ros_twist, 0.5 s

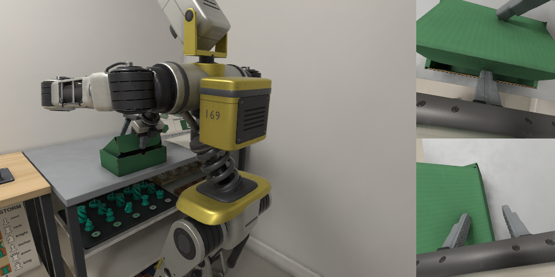R 531 -10 915, 0 50 -87, 100 0 0, 59. L 384 0 906, 47 -1 -88, -1 -100 0, 0. Base. Camera -428 494 1217, 65 -71 -29, -73 -68 3

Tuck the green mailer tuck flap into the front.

right_twist: {linear: {x: -0.013, y: -0.002, z: -0.013}, angular: {x: 0.00, y: 0.00, z: 0.00}}
right_gripper: {position: 0.060}
left_twist: {linear: {x: -0.006, y: 0.000, z: -0.011}, angular: {x: 0.00, y: 0.00, z: 0.01}}
left_gripper: {position: 0.000}
cmd_vel: {linear: {x: 0.000, y: 0.000}, angular: {z: 0.000}}
